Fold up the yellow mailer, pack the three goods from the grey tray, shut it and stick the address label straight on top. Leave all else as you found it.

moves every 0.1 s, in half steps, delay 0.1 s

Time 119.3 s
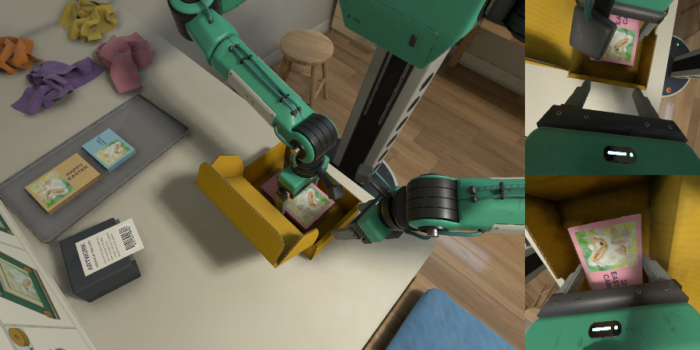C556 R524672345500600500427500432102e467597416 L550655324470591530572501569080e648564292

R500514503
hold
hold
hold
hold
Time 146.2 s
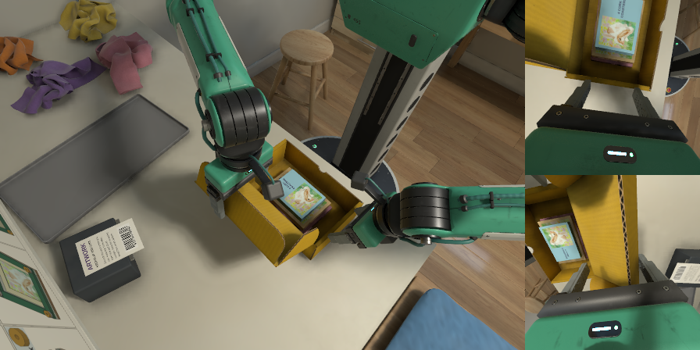C556 R492634326500600500427500431092e463575415 L549659323471590531573500569080e646566291

R550460550509500491500
R551468552510500490500
R551476552509500489500
R551482552510500490500e492496510
R549490549509500491500
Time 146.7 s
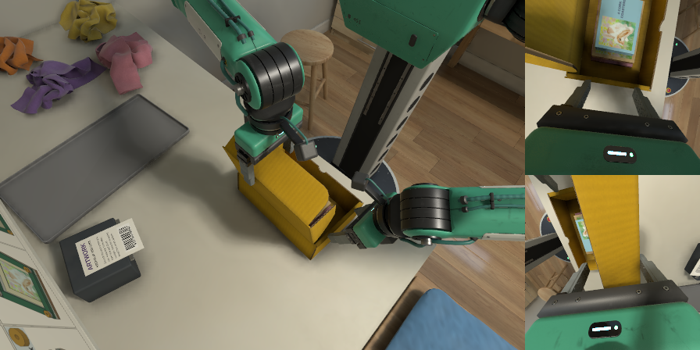C556 R507624340508599507428511432092e459571419 L549659323471590532573500569080e646566291

R548496547509498491500
R545504547510498490500
R538508540509500491500
R530512532507500493500
R528516529507500493500
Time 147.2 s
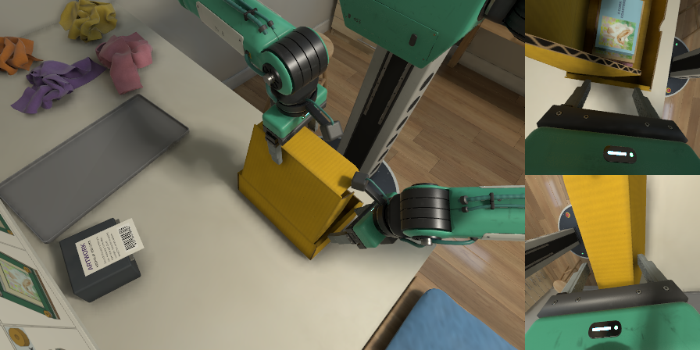C556 R518624351514598514429520432092e458574420 L549659323471590532573500569080e646566291

R528520529505500494500
R527522528
R524526527e500512503
R522530524
R519528521
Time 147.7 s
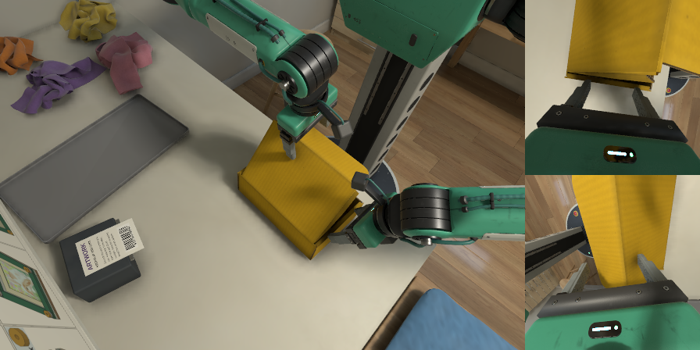C556 R526630358518597517430525433092e458579422 L549659323471590532573500569080e646566291

R512518514
hold
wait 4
R500500500
hold
hold
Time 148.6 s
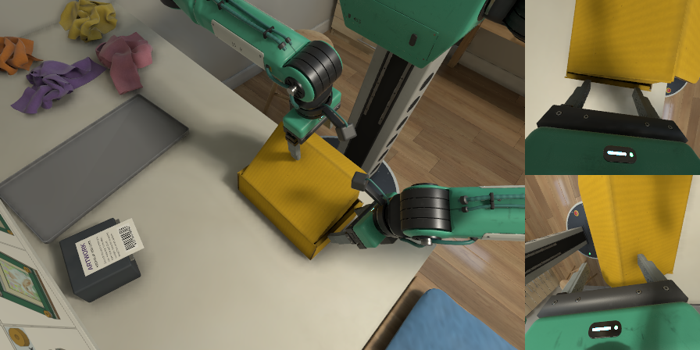C556 R528634361518597517430525433092e458581422 L549659323471590532573500569080e646566291

R498500501
hold
R497502500500500500468
R491504494498500501500
R486508488495500506500
R489516491481500518500
R495522496469500529500
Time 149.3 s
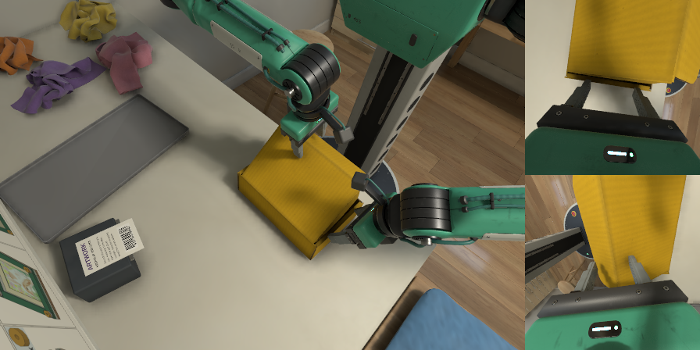C556 R527636359516597516430522433059e458581422 L549659323471590532573499569080e646566291

R496524498471500528500
R495524496477500523500
R490526492486500515500
R488524489493500507500e504498495
R485522489e502504499
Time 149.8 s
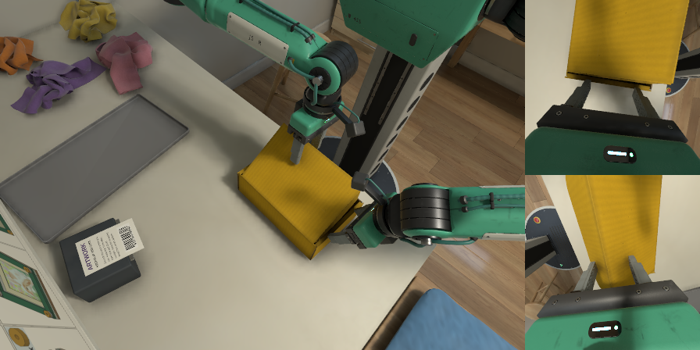C556 R525643357493600493428490431060e459578421 L549659323471590532573500569080e646566291

R486520490500500500500e500512503
R493526497493502507500e503510498
R502530506482502520500
R511528512472500527500
R513528515474498526500
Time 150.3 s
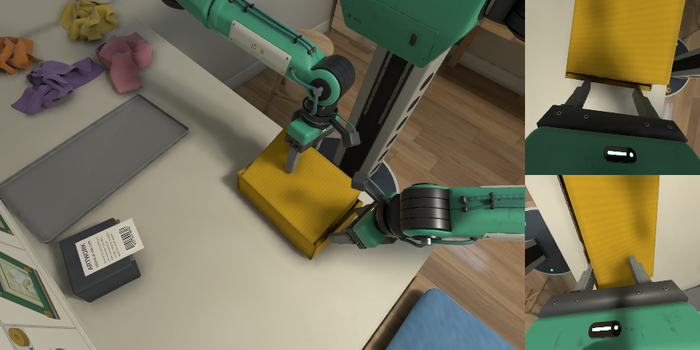C556 R523649356486598487429480433060e459580420 L549659323471590532573499569080e646566291

R511522512493498507500
R509516509514500485500
R505514507525500473500
R503514505531500468500
R502514503535500466500
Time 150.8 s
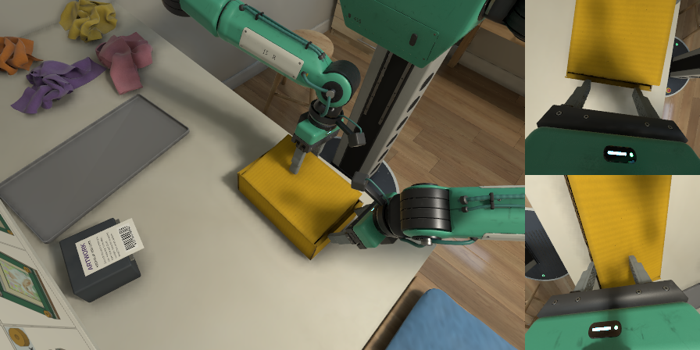C556 R526655358488599488429483432061e460584420 L549659323471590532573499569079e646566291

R501514502533500464500
R500516500522500475500
R498516501
R500510503503500498500
hold
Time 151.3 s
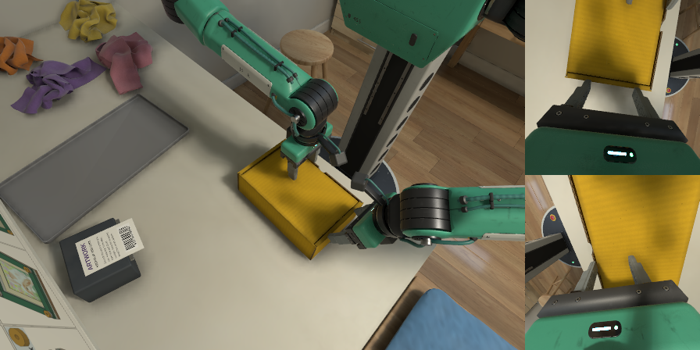C556 R526657359507600506428509431059e460589422 L549659323471590532572499569079e646566291

hold
R498466501502500499500e496478498 L501468502499500498500
R497430502500500500500e492456499 L501430502
R501442504 L501438504498500501500
R503478508
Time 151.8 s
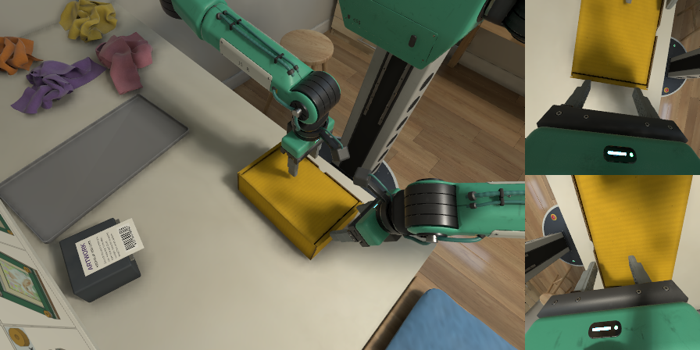C556 R526648358506600506428509432059e458583422 L549650323471590532572499569080e649563292

R501496504
hold
hold
hold
hold
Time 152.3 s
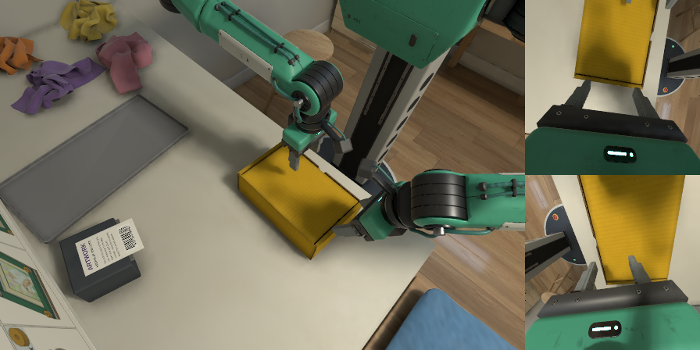C556 R526647358507600506428509432059e458582422 L549649323471590532572499569080e649562292

L498498504
R501498504
L500498503
hold
R501500502
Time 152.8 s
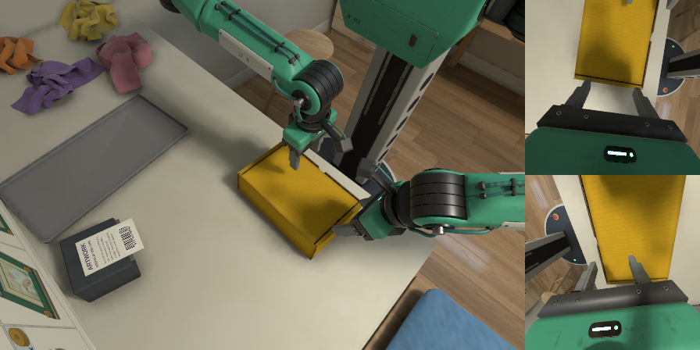C556 R526647359507600506428509431059e458582422 L549649323471590532572499569080e649562292

B499497500
B496488500
B494480500
B495480500
hold
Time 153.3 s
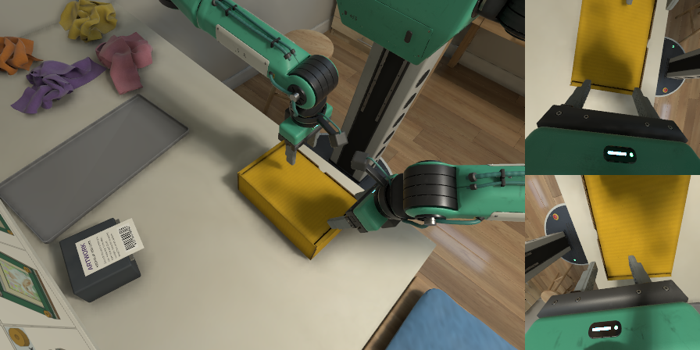C556 R523647364507600506428509431059e456583426 L546649329471590532572499569080e646562296

hold
hold
hold
hold
hold
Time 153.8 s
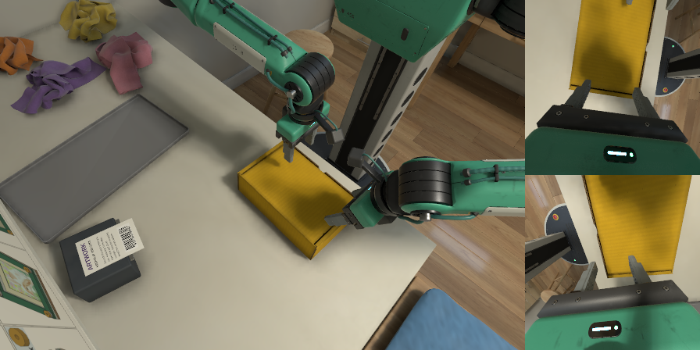C556 R523647364506600507428509431059e455583428 L546649329471590532572499569080e645562298

hold
hold
hold
hold
R449496472485504518472 L497492492500476493460
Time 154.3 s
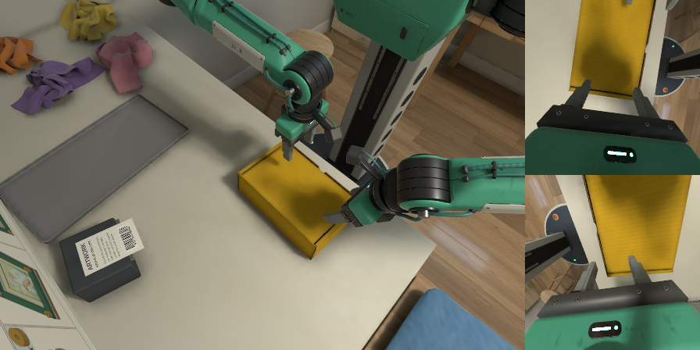C556 R523647365507600506428509431059e455583428 L545649330471590532572499569080e645562298

R398494442473508534500 L495486482498452484460
R381490432469510539500 L494484477499442481460
R380490430468510542500e495464503 L495486476499442481480e484476499
R383488431468510542500e497468500 L498488477497444482500e479474498
R383486431467510540500e500480500 L498486477497444482500e474478498
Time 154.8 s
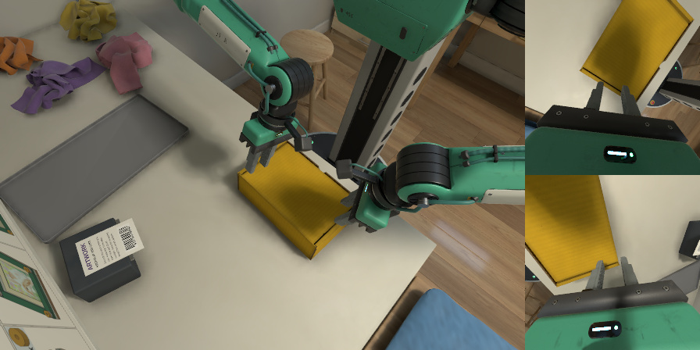C556 R495646349474595483426469440031e453575430 L544646324473595518534492594034e643558298

R381484432466508541500e502488499 L498486480500442483500e474480498
R381484435467508543500e504496492 L498486480500442483500e472482498
R383484435468510542500e508504490 L499486478499444481500
R386490436469510539500e515512482 L498484477499444481500e473498497
R401510443475506530500e515526480 L499484478499442481500e475504496
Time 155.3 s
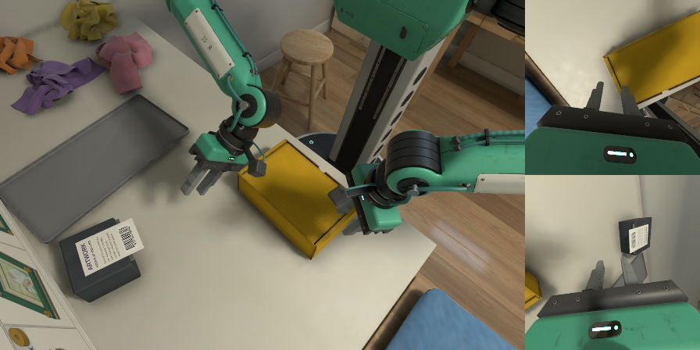C556 R463642330439570462442428461031e454572429 L544643317484599505478491597034e637552298

R417530451482504523500e518538480 L501486480497442482500
R436550465489502512500e519546482 L499486481497444482500
R454558476e518546485 L500484483498448484500
R476538487 L500490493500468490500
R496512498
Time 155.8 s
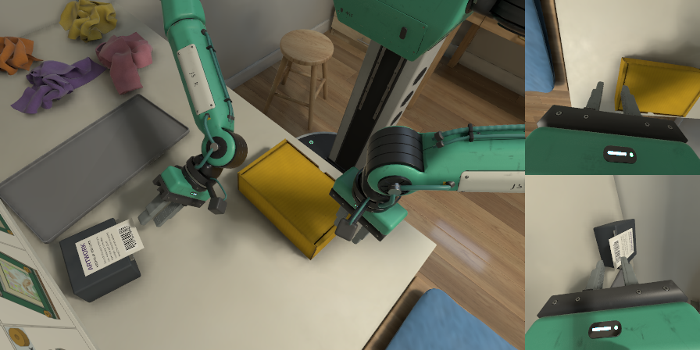C556 R443653319429556457452417471031e458581424 L543639311499600500432500574034e630550298

R502500503 L502498503
hold
hold
hold
hold
R489508498500502500500
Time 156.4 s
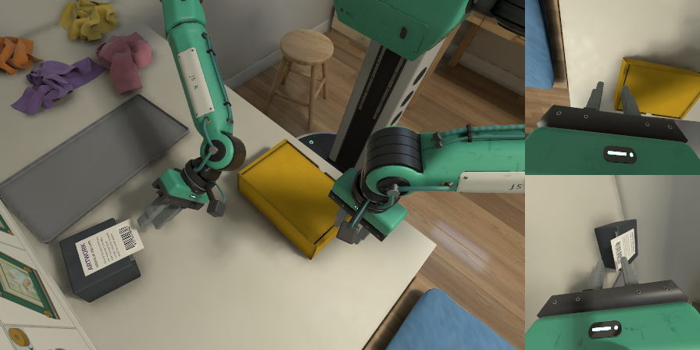C556 R443653319429556457452417471031e458582424 L543639311500600500431500573034e629550298

R475514493
R473512490500502500500
R474504491
R479498491
R481496491
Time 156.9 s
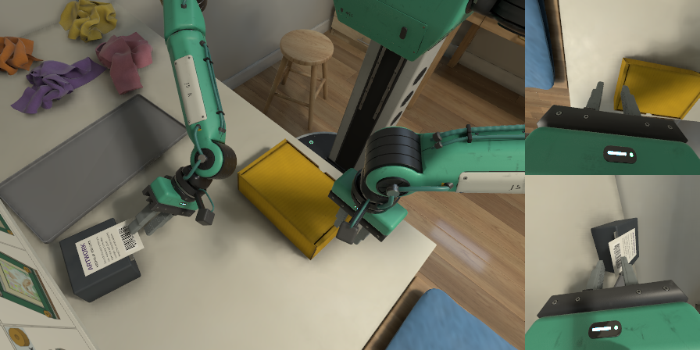C556 R437656316429556458452417471031e460585422 L543639311500600500431500573034e629550298

R489498495
hold
hold
hold
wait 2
R500498503498500501468
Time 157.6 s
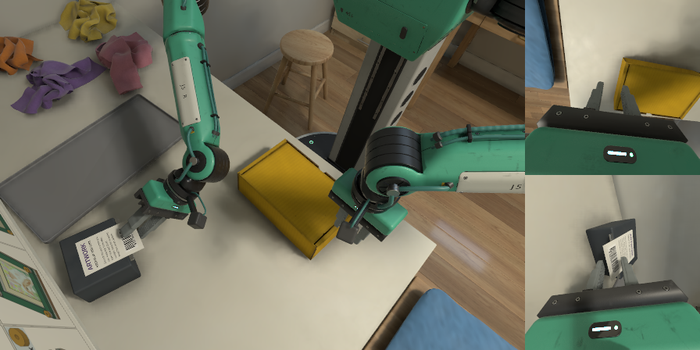C556 R435656315429556458452417471031e461586422 L543639311500600500431500573034e629550298

hold
R501498504
hold
hold
hold
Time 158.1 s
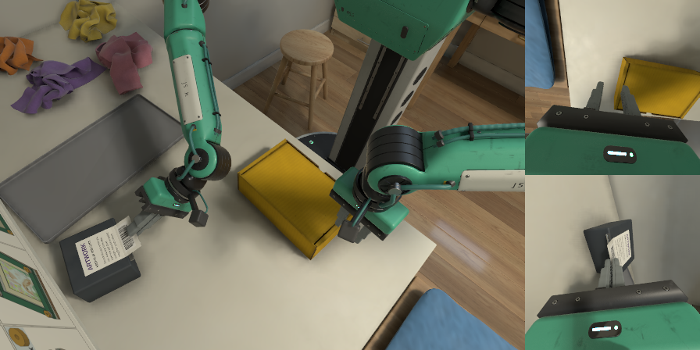C556 R436654315428554457453416473002e461585422 L544639311500600500431500573034e629550298

hold
hold
R497496502496500505500
R496468501484500526500e504496495
R503442505476500542500e506492488
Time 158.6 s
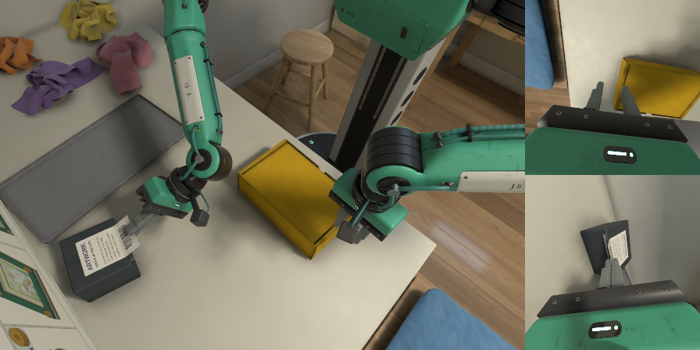C556 R435652315423544454462410477000e461585421 L543639311500600500431500573034e629550298

R517412510468500552500e508488487
R553426524472496544500e506492491
R591464539485494523500e502496499
R612492548496492508500e502500499
R618502549498492501500e509506491
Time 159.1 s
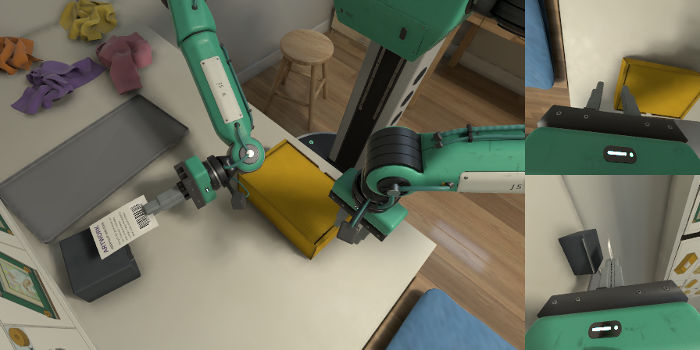C556 R450639320416511446491401494000e461582420 L544639311500600500431500573034e629550298

R618504549498494501500e514512488
R621504550500494500500e521516481
R622506551500492500500e524518478
R618506549500492500500e529520475
R621506550500492500500e535530473
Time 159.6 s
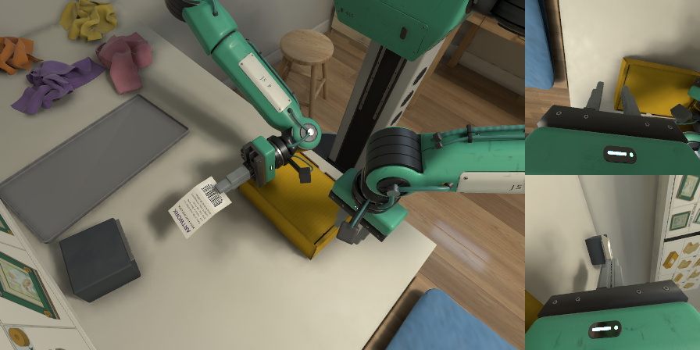C556 R482640333421510440492401494000e464585417 L544639311500600500431500573034e629550298

R618506549500492500500e542534470
R603506545500494500500e542528470
R575502533500496500500
R555502522500496500500e517550503
R553500519500496500500e502616545
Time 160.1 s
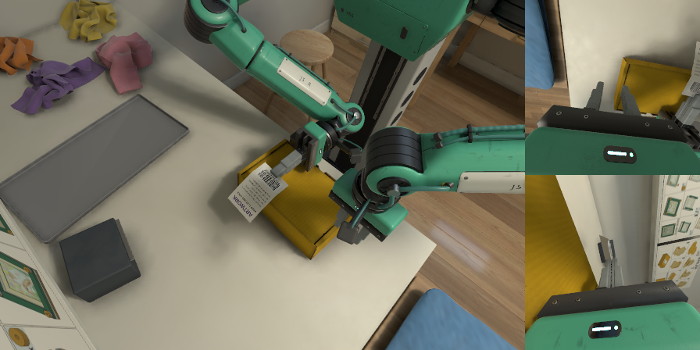C556 R510642344425511435492401493000e475595411 L544639311500600500431500573034e629550298

R551500523498496501500e506642564
R564500531498496501500e532642563
R592502540498494501500e563644561
R580502534e560606543
R536498516e528544519
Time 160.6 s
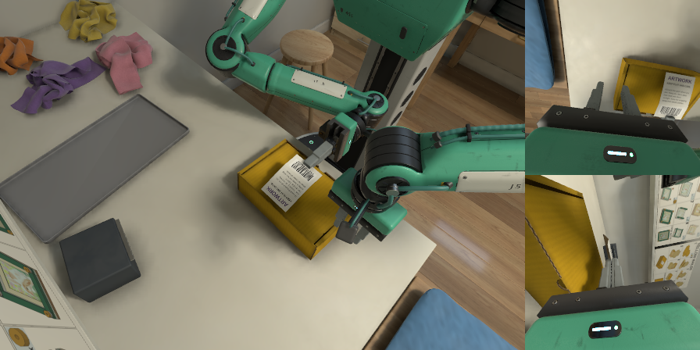C556 R530643352427511432492401492000e485631426 L544639311500600500431500573034e629550298

R506498505498498501500
hold
hold
R501498502
hold
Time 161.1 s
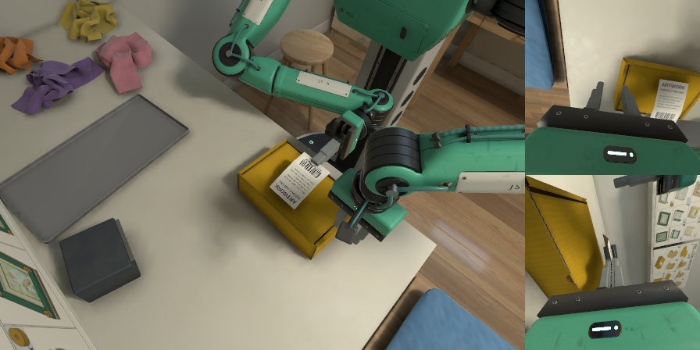C556 R530643352428511432492401493000e485632427 L543639311500600500431500573034e629550298

hold
R500518503e507520517 L461508542
R500536503e513538532 L424518583
R497536507e515538531 L410520598499498498500
R502526506e512528524 L414522593
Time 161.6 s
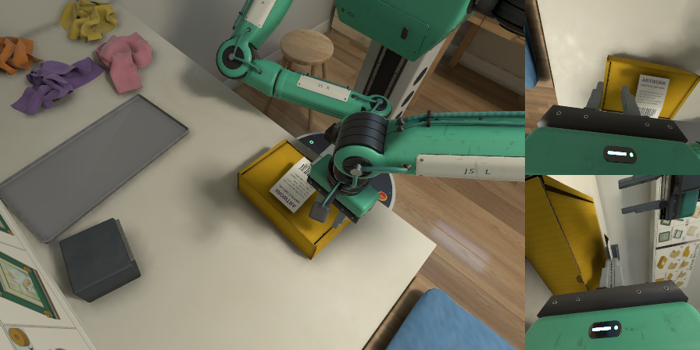C556 R530649352428511432492401493000e488638432 L530643324501600500431501572034e611550298

R505522504e512522521 L428536582
R505516504e511518519 L446550562501500502500
R505510504e506512513 L468556537
L487552516
L498538504
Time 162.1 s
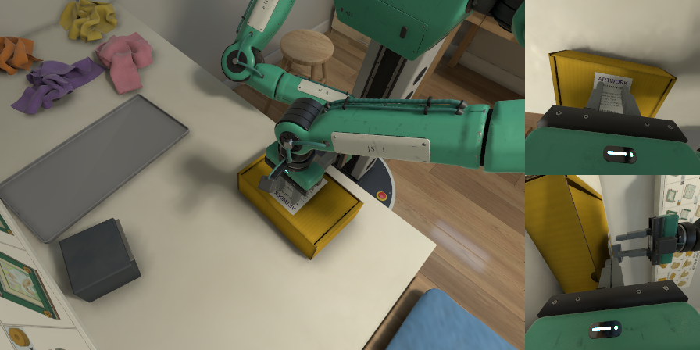C556 R531653353428511431492401493000e490642435 L518655338501600500431501572034e592555302

L501524502
L501508502
L501508502
hold
hold
R500492503498500501514e501506504
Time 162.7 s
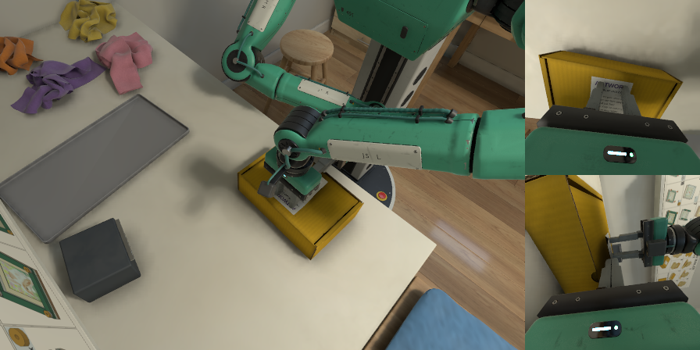C556 R531654352428511431492401492000e490642435 L517658338500600500431500572034e590559302

R501486504e502510510
R509490513499500498500e509516513
R518496522500500497500e518522519
R537502538507500493500e542546542
R549510549514500485500e566566566
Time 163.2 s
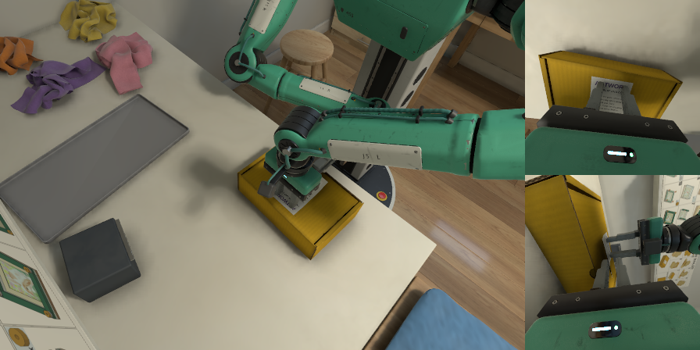C556 R534652356428512431491401491014e495649441 L517658338500600500431500572034e590559302

R538536540521500478500e571566577
R517560520525500473500e565554574
R498554501521500478500e546534555
R489530491511500488500e519514523
R490512492504500495500e502502506
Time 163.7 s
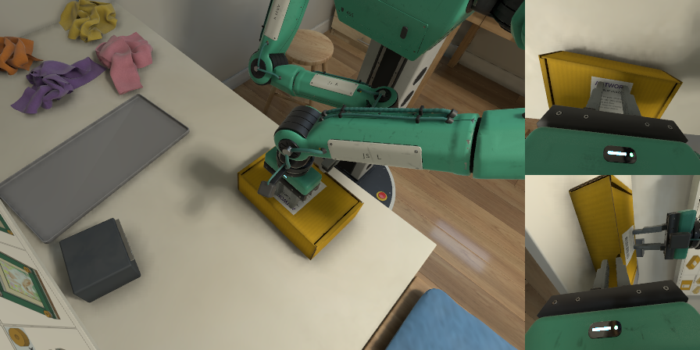C556 R540663361433539437472408473014e510661457 L517658338500600500431500572034e590559302

hold
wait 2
L501506502
hold
L506504505
L515504514
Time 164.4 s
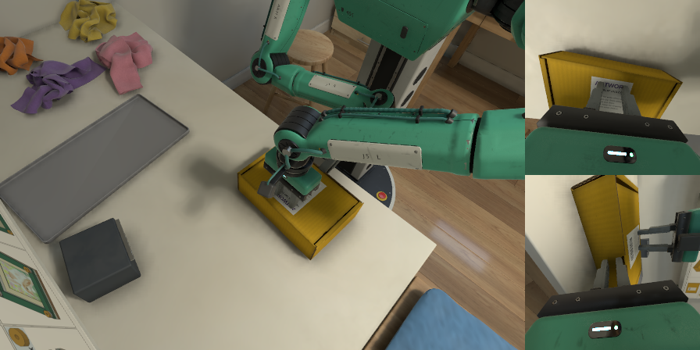C556 R540664361434540437471409472014e510661457 L517658338500600500430500572034e590559302

L525506524
L535506532
L538506537
L539506538
L537504535
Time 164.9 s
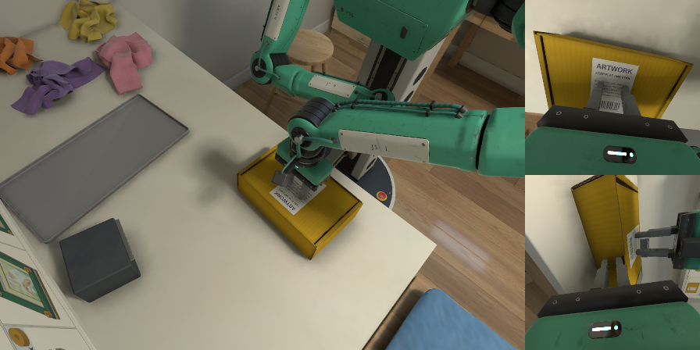C556 R540664361434540437471408472014e510661457 L525658345499600499430500572034e593559301

L538504537
L532504531
L532504531
L526504526
L519504521
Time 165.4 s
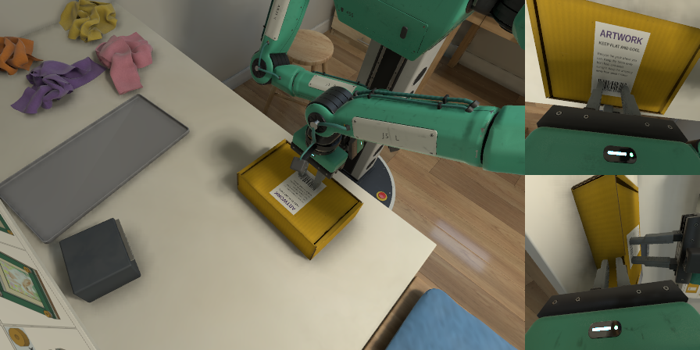C556 R540664361434540437471409472014e510661457 L533659353499600499430500572034e595559300

L512504514
L507504507
hold
hold
R510484510502500499526e518510512 L507456493500500500536
R518470519e539516521 L515414477
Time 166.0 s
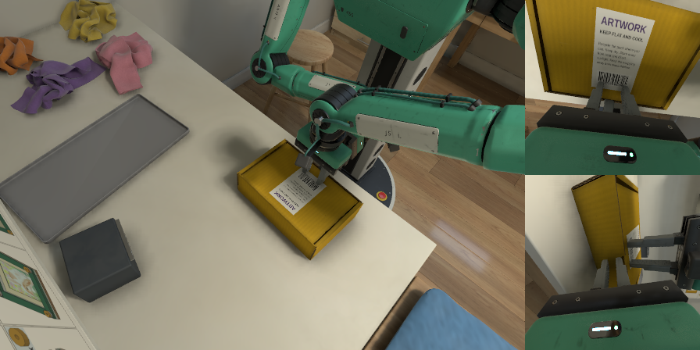C556 R540664361434540437471409472014e510661457 L534659354500600500431500572034e595559300

R517458517502500496500e544516520 L530420445
R506452508504500495500e542512512 L548456415
R498450501507500495500e544510503 L553474399
R497450500505500494500e549508500 L554476393499500498500
R498450501505500494500e552506500 L554474396
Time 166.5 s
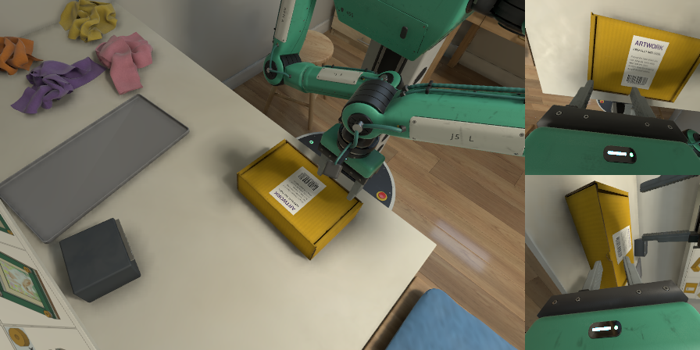C556 R542653363436546439467411468040e521665461 L544643337499600500431499572070e619551298

R497448502504500495500e555502495 L556474402
R497450502504500495500e555500491 L554474403499500498500
R498454501505500497500e541496481 L550476408
R500472503503500498500e517496483 L531486444
L510494483
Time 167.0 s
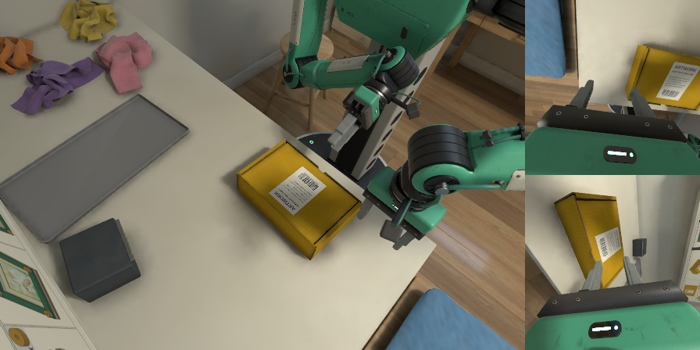C556 R542639363439553441462415463040e536665458 L560637307500600500431499572070e648552300

hold
hold
hold
hold
R500498500
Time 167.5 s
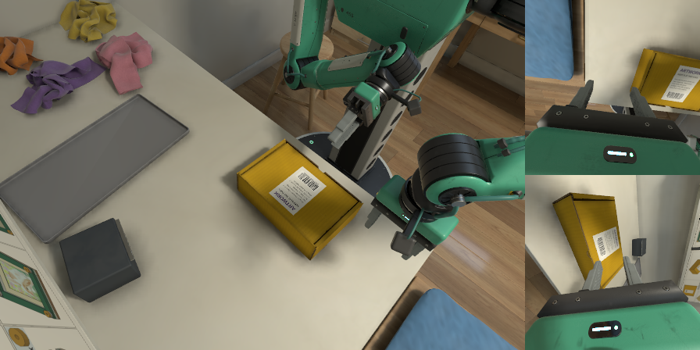C556 R542639363439553441462415463040e535665458 L560637306500600500431500572070e648552300

R500498500
hold
L500498503
hold
hold
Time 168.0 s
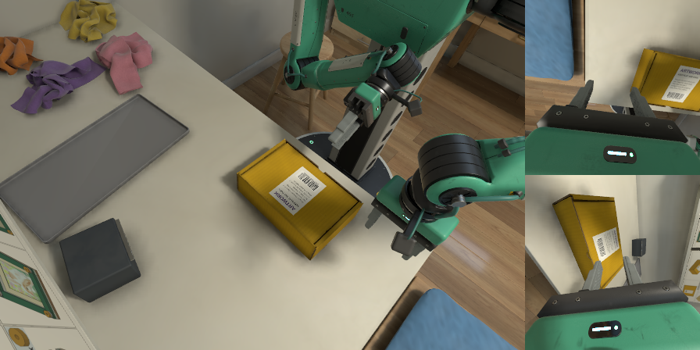C556 R542639362439553441462415463040e536665458 L560637306500600500431500572070e648552300

hold
hold
hold
hold
hold
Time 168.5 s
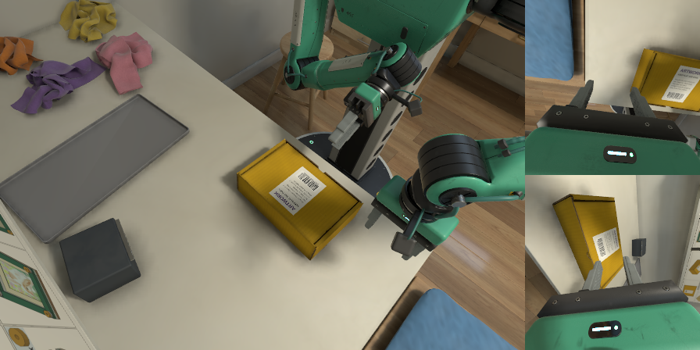C556 R542639362439553441462415463040e536665458 L560637306500600500431500572070e648552300

done
